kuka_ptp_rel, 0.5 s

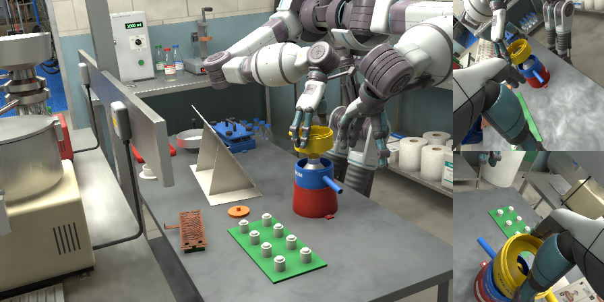R joints 83 -9 -91 112 35 -100 89, 367 364 252, -1 0 -100, 90 43 -1, 119, tips 21 -22 149, 30 127 154, 6 119 155. L joints 117 93 -109 84 125 -97 -108, 425 683 304, 0 0 -100, 17 99 0, 119, tips 21 22 147, 30 -137 149, 5 -138 150. Torso joints 543. Base. Camera 1122 1533 716, -35 -88 -34, -91 40 -9

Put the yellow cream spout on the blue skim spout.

R: PTP_REL {A1 0.05, A2 -0.58, A3 -1.95, A4 -0.96, A5 -1.09, A6 0.26, A7 0.69}
R: GRIP(109.2)
L: PTP_REL {A1 -0.05, A2 -0.06, A3 -0.07, A4 -0.19, A5 0.06, A6 0.00, A7 -0.17}
